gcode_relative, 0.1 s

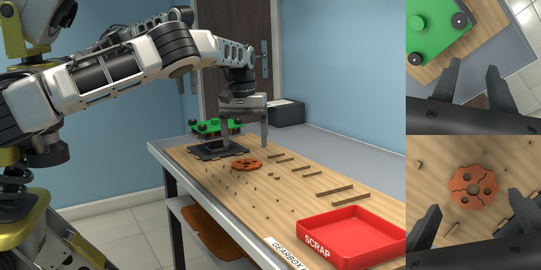R 493 75 74, 0 0 -100, -92 40 0, 86. L 370 300 182, 0 0 -100, -82 57 0, 34. Base. Camera 328 -906 378, 6 96 -27, 99 -8 -8

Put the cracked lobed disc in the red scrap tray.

T1 G91 G1 X-0.3 Y0.1 Z-9.8
